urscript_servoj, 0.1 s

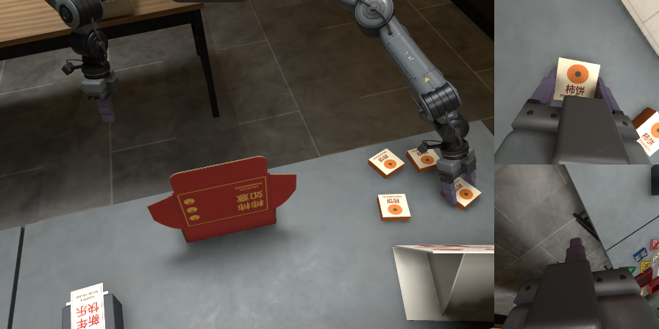R joints 113 40 -112 107 -72 0 66, 537 -210 1091, 28 -1 -96, 96 0 28, 0. L joints 70 51 -112 24 -35 13 125, 560 759 869, 34 32 -88, 69 -73 0, 72. Torso joints 474. Base. Camera 1287 324 1861, -61 -14 -78, -12 99 -8
servoj([1.9743, 0.6925, -1.9615, 1.8679, -1.2536, -0.0041, 1.1574]) # right
rq_move(255) # right
servoj([1.2239, 0.8884, -1.9496, 0.4172, -0.6150, 0.2194, 2.1793]) # left
rq_move(59) # left
set_torso([0.474])
set_base([0.000, 0.000, 0.0000])

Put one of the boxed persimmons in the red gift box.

servoj([1.2192, 0.8630, -1.9606, 0.3723, -0.6154, 0.2451, 2.1805]) # left
rq_move(82) # left
set_base([0.000, 0.000, 0.0002])
